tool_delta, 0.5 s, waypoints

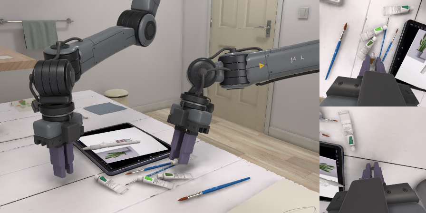R -216 329 605, 0 100 0, -52 0 -85, 12. L 47 328 664, -25 94 -23, -67 0 74, 19. Base. Camera 363, 0 29 96, 100 0 0

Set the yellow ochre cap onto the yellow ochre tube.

R501499486500500500497 L506500485500500500499 B500500500
